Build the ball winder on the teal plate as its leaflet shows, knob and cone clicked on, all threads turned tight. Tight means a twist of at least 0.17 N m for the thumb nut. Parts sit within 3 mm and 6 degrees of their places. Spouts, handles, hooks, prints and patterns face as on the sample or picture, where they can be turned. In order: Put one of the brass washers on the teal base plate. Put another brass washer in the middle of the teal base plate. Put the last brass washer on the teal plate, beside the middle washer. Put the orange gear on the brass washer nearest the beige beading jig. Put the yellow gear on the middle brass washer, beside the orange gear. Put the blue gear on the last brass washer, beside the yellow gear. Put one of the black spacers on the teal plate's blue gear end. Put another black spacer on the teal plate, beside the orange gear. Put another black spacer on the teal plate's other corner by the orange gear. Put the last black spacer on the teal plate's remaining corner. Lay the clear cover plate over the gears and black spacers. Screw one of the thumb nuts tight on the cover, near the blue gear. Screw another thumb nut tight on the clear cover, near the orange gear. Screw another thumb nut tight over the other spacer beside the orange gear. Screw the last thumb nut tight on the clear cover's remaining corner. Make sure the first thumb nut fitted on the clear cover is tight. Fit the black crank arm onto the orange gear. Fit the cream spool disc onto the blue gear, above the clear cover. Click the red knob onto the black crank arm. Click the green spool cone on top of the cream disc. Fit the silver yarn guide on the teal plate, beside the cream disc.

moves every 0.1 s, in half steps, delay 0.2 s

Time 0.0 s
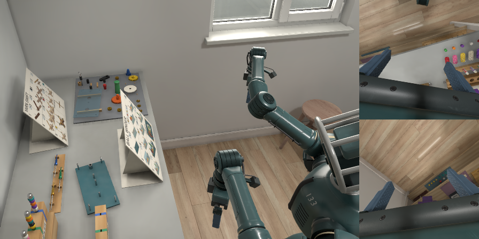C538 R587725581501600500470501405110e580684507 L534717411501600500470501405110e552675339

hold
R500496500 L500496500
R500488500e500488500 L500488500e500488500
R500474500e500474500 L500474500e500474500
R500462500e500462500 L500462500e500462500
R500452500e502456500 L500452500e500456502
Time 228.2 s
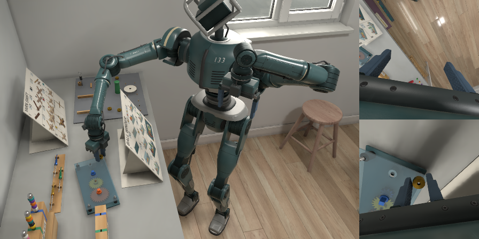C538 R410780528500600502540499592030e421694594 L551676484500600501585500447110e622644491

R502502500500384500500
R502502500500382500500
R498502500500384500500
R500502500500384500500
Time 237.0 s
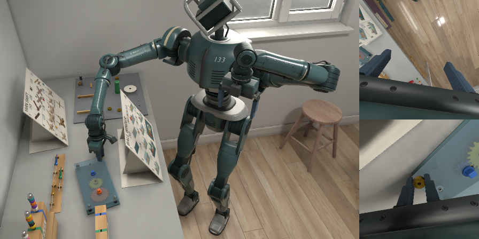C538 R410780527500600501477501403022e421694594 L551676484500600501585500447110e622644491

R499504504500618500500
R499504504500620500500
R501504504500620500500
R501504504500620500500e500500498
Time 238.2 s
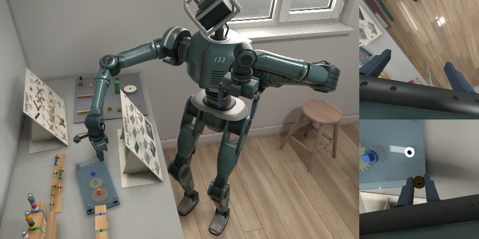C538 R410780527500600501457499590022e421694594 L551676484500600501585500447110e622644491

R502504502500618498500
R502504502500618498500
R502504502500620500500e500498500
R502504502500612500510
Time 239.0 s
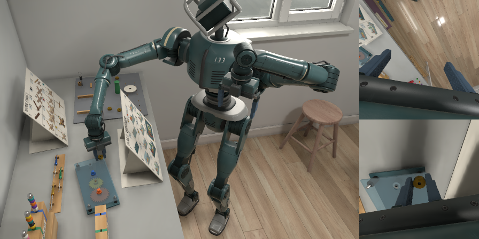C538 R410780528500600501589500546029e420694594 L551675484500600501585500447110e622644491

R502504500500456500500
R502504498500412500500
R502504498500390500500
R500504500500384500500
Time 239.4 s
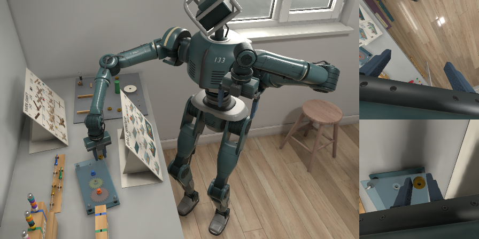C538 R410780528500600501584499554029e420694594 L551675484500600501585500447110e622644491

R502504500500384500500
R498504500500384500500
R500504500500384500500
R498504500500384500500e500492498
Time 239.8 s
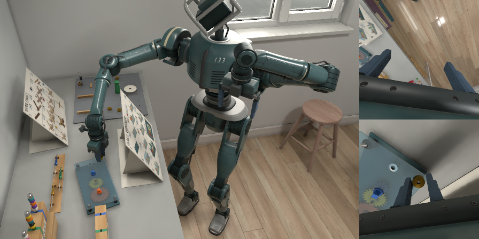C538 R410780528500600501520499598029e420694594 L551676484500600501585500448110e622645491

R500504500500384500500
R500504500500384500500
R500504502500384500500
R500504500500388500500
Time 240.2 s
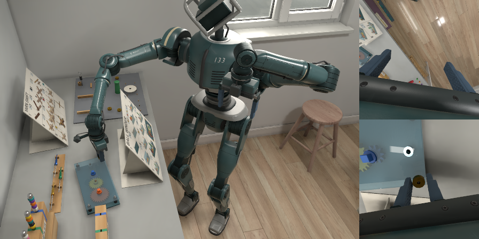C538 R410780528500600501441499581030e420693594 L551676484500600501585500447110e622645491

R500504500500414500500
R500504500500442500500
R500504500500458500500
R498504500500462500500
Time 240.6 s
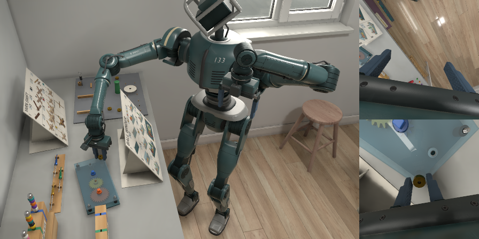C538 R410780528500600501402500519030e420693594 L551675484500600501585500447110e622645491

R498504500500462500500
R498504500500456500500
R500504500500430500500
R500504500500402500500
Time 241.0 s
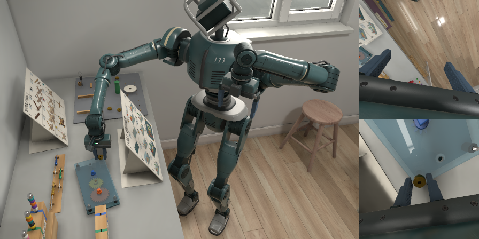C538 R410780528500600501401500490030e420694594 L551676484500600501585500447110e622645491

R502506502500388500500
R500504500500384500500
R496504501500384500500e501498494
R494504501500392500500
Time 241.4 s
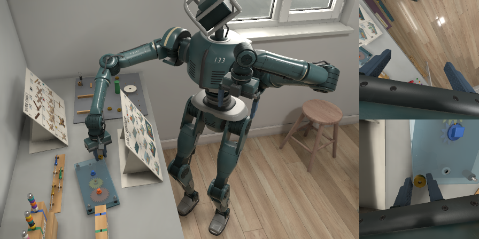C538 R411780528500600501425501434030e420694594 L551676484500600501585500447110e622645491

R500504498500430500500
R502504498500472500471
hold
hold
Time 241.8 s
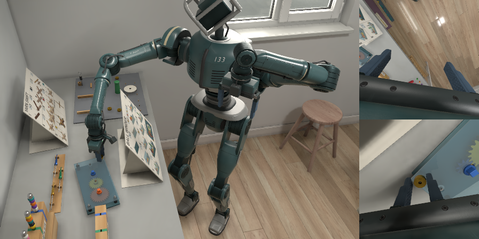C538 R410780528500600501486501401030e420693594 L551676484500600501585500447110e622644491

hold
hold
hold
R500504502500546500500
R500504502500594500500
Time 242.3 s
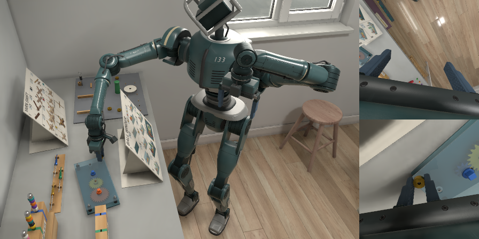C538 R410780527500600501489501401022e421693593 L551676484500600501585500447110e622644491

R500504502500616500500
R500504502500618500500
R500504502500618500500e500498498
R501504504500620500500
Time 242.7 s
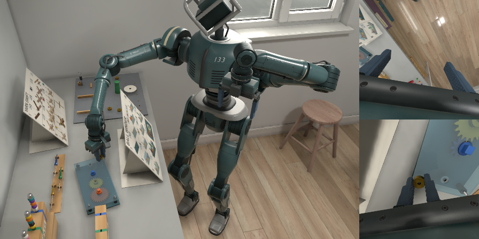C538 R410780527500600501434501425022e421694594 L551676484500600501585500447110e622644491

R501504504500620500500
R501504504500614500500
R501504504500588498500
R501504504500560498500
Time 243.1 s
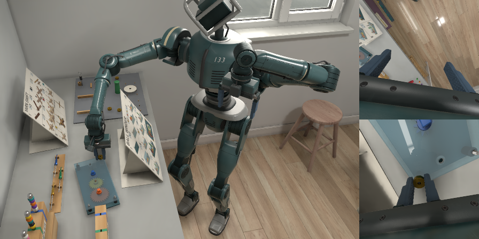C538 R410780527500600501400500498022e421693593 L551676484500600501585500447110e622644491

R501504504502546500500
R503504504502542500500
R503504504500542500500
R503504504500546500500
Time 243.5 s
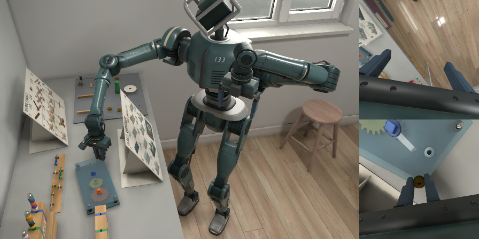C538 R410780527500600501408500539022e421694594 L551676484500600501585500447110e622644491

R503504504500572500500e499498496
R503504504500600498500
R503504504500616498500
R503504504500614500500
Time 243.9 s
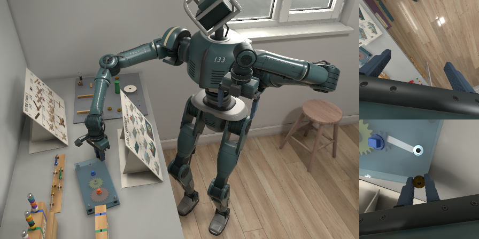C538 R410780527500600501432499573022e421694594 L551675484500600501585500447110e622644491

R503504504500588500500
R502504502500560498500
R502504502500546498500
R502504502500542498500
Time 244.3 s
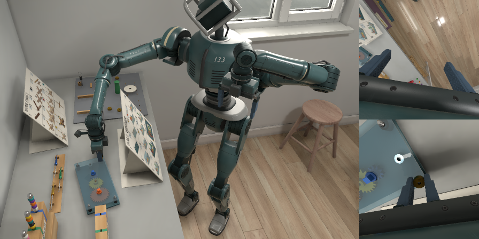C538 R410780527500600501493499600022e421694594 L551676484500600501585500447110e622644491

R502504502500542500500
R502504502500546500500
R502504502500572500500e499498496
R502504502500596500500
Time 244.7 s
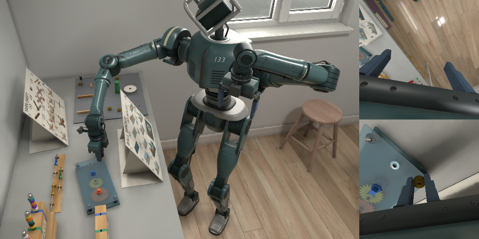C538 R410780528500600501522499598022e421694594 L551676484500600501585500447110e622644491

R502504502500586498500
R502504502500560498500
R502504502500544500500
R502504502500542500500
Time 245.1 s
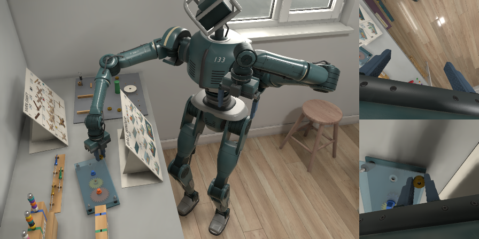C538 R410780528500600501569499572022e421694594 L551676484500600501585500447110e622644491

R502504500500542500500
R502504500500540500510
R502504500500528498508
hold
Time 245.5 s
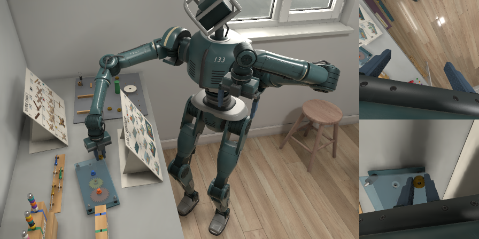C538 R410780528500600501586499550022e421694594 L551675484500600501585500447110e622644491

hold
hold
hold
R498504500500494500500
R498504500500456500500
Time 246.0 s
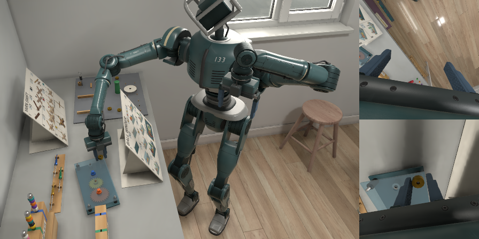C538 R411780528501600501590499543029e421694594 L551675484500600501585500447110e622644491

R498504500500414500500
R500504498500390500500
R503504495500384498500
R505504495500382498500e501498492
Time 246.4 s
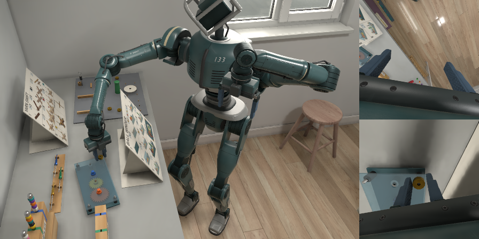C538 R410780528500600501573499568030e420694594 L551675484500600501585500447110e622644491

R506504497500382498500
R506504499500382500500
R504504499500382500500
R502504500500384500500
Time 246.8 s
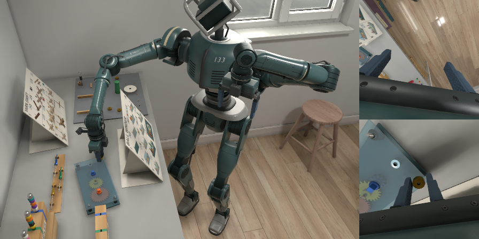C538 R410780528500600501499499600030e420694594 L551676484500600501585500448110e622644491

R500504500502384500500
R498504500500384500500
R500504500500384498500
R501504504502384500500e500494500
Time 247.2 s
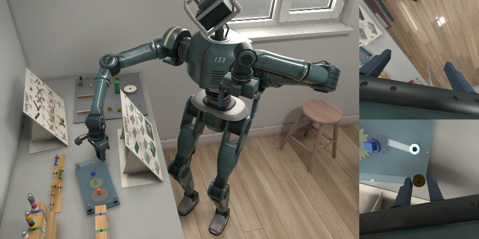C538 R410780528500600501426499567030e421694594 L551675484500600501585500447110e622644491

R500504498500382500500
R501504496500382498500
R502504502500384498500
R502504502500384500500
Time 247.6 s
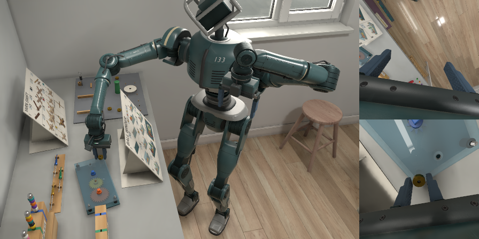C538 R410780528500600501401500490029e420693594 L551676484500600501585500447110e622644491

R503504495500384498500
R499504496500384500500
R502504498500390498500
R504504499500428500470
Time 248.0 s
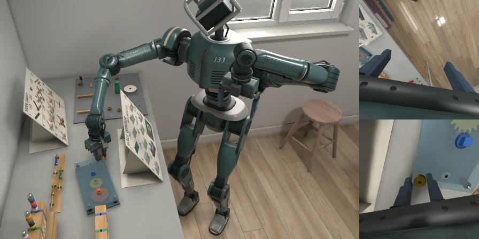C538 R410780528500600501440501420030e420694594 L551675484500600501585500447110e622644491

R500504500500472500500
hold
hold
R500504502502524500500
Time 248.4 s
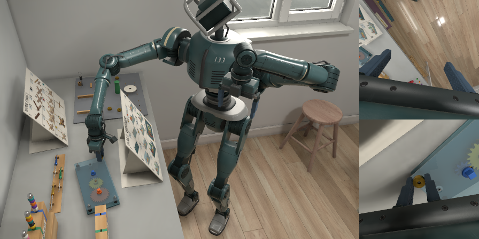C538 R410780527500600501488501401023e420694594 L551676484500600501585500447110e622644491

R500504502502568500500e501496496
R500504502500604500500
R500504502500618500500
R500500500500468500500
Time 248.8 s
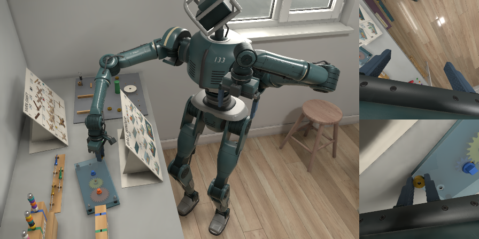C538 R410780527500600501469501405022e421693593 L551675484500600501585500447110e622644491

hold
hold
hold
hold
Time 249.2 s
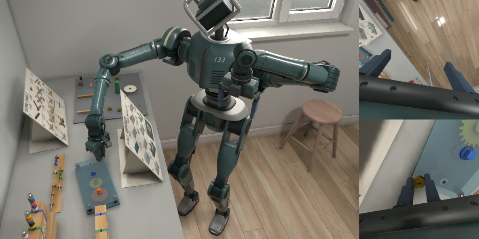C538 R410780527500600501457501410022e421693593 L551676484500600501585500447110e622644491

hold
R498498500500498500510
hold
hold
R500498500
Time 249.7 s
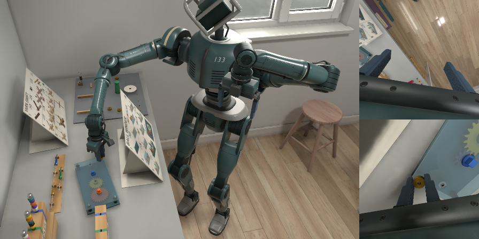C538 R410780527500600501463501407022e421693593 L551676484500600501585500447110e622644491

R500496500
R500482500
R501468504500502500511
R494456531500508500500
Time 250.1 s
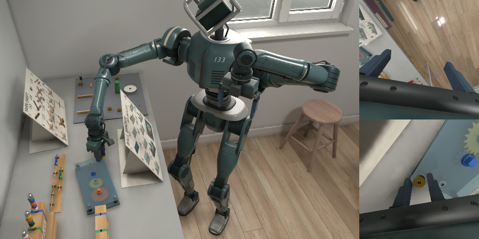C538 R410780528500600501464501407032e420693594 L551676484500600501585500447110e622644491

R489456564500514500500
R483466591500518500500
R483480604500518500500
R482490610500520500500
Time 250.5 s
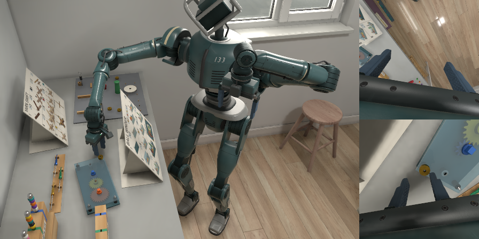C538 R409772534500600501459501409043e418689602 L551676484500600501585500447110e622644491

R482494610500520500500
R482496610502520498500
R482496610502520498500
R482496610500520500500
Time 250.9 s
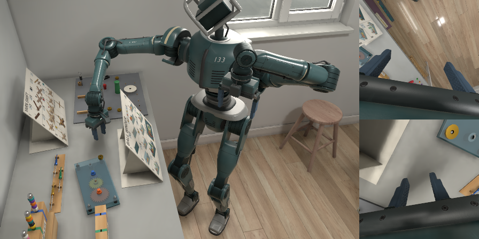C538 R406768556500600500447500415043e416685624 L551676484500600501585500447110e622644491

R484498609500520500500
R486498611502518500500
R488496611502518500500
R490496611500520500500
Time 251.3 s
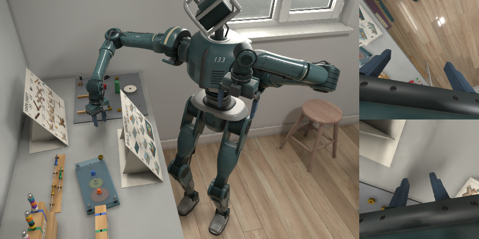C538 R402767579500600501435500424043e421683644 L551676484500600501585500447110e622644491

R494498610500520500500
R496498612500520500500e553486575
R496496612500520498500e557490571
R498496611502520498500e560492564
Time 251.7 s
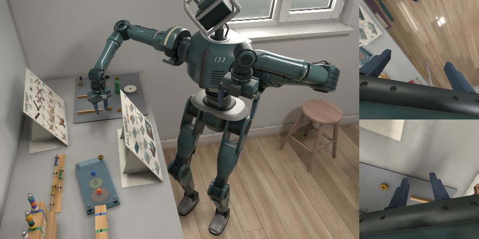C538 R400766603500600501425500434043e430679662 L551676484500600501585500447110e622644491

R500496609502520500500
R502498611500520500500
R502498611500520500500
R502498611500518500500e560488540
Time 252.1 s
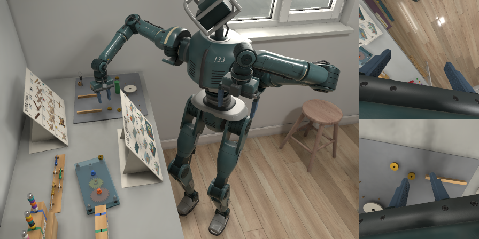C538 R400766626501600501416501445043e443677676 L551675484500600501585500447110e622644491

R502496611502518500500e560492536
R500496613502520500500e553496529
R502496611500520500500e550496525
R502498611500520500500e548498521
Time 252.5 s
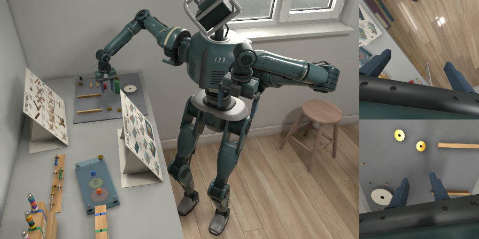C538 R401765649500600501410501457043e456674684 L551676484500600501585500448110e622645491

R502498611500520500500 L500500500
R502498611502520500500
R502496611502520500500
R502500611500520500500e523516509
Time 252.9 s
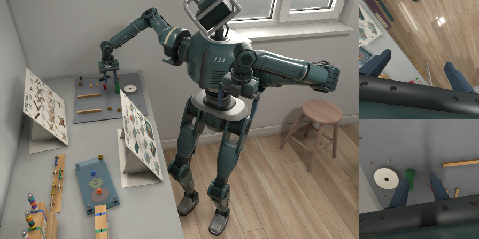C538 R402764673501600501404501471043e465674689 L551676484500600501585500448110e622644491

R502504611500518500500
R502516609500518500500
R501528603502520500500
R500548585502518502500
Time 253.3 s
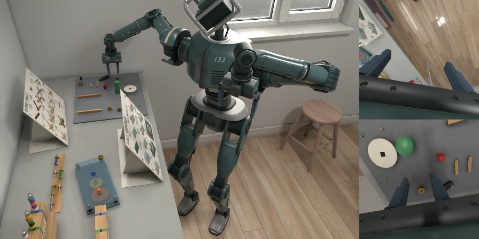C538 R403763696501600501401501485043e469676691 L551675484500600501585500447110e622644491

R501562564502516502500
R499560536500512500500e480550487
R498548514500508500500e488544490
R498526502e495522495
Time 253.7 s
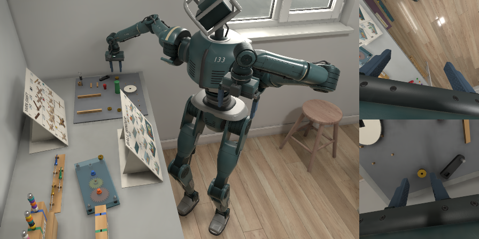C538 R404773714500600501400500498043e466684689 L551675484500600501585500447110e622644491

R500508500502502500500
hold
R500500500
R500502500
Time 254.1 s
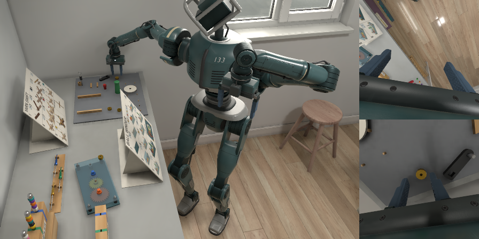C538 R404779716501600501400501502043e464690688 L551675484500600501585500447110e622644491

R496514501
R494526499
R494530499
R496526501
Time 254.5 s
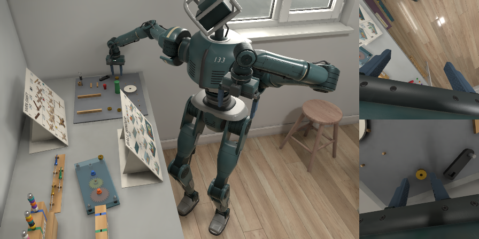C538 R404780716501600501400501502043e463691687 L551675484500600501585500447110e622644491

R498520500
R500514500e501518496
hold
hold
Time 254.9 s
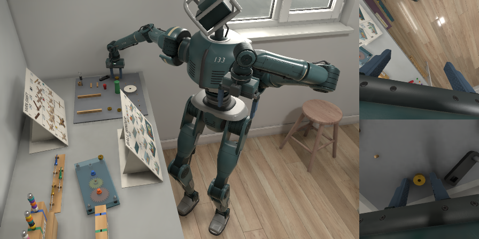C538 R403786716501600501400501502043e461695685 L551675484500600501585500447110e622644491

R500500500
R500500500500500500460
R500500500500500500460
R500500500500500500463
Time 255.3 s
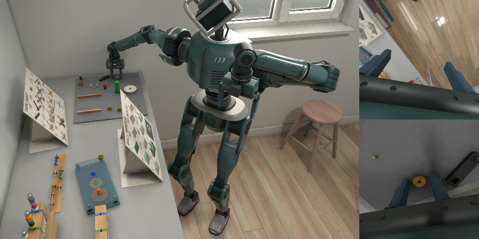C538 R403787716501600501400501502043e461696685 L551675484500600501585500447110e622644491

hold
hold
hold
hold
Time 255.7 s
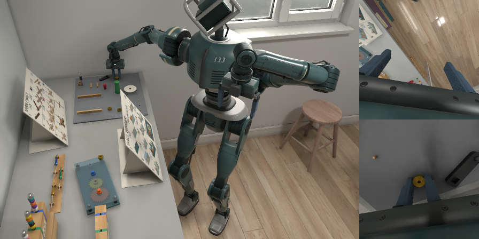C538 R403787716501600501400501502023e461696685 L551675484500600501585500447110e622644491

hold
R500470500
R500438500
R500410500
R500400500
R500408500
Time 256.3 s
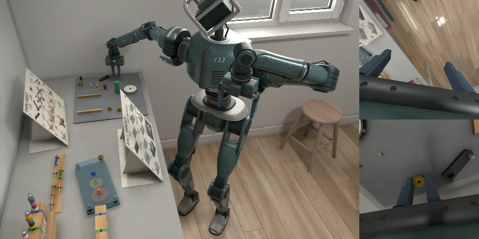C538 R403778716501600502400501502023e463692687 L551675484500600501585500447110e622644491

R500430498
R500462500
hold
hold
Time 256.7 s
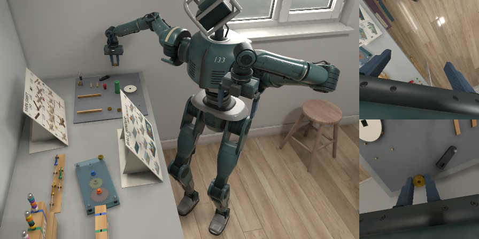C538 R403761716500600502400500502023e467680690 L551675484500600501585500447110e622644491

hold
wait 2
B501501500
B504505500
B510511500
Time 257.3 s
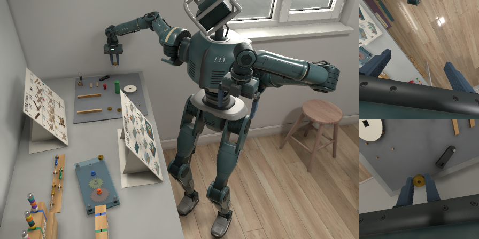C538 R403760716501600501400501502023e467679690 L551675484500600501585500447110e622644491

B515517500
B520522500
B523527500
B527531499
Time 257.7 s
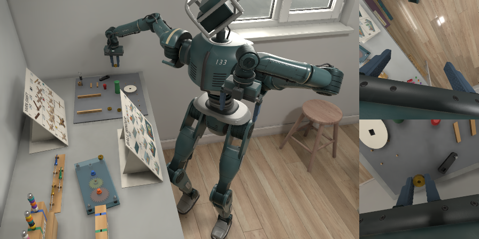C538 R404760709501600501400501502023e468679685 L552675477500600500585500447110e623644486

B530534499
B532536500
B532537500
B532537500
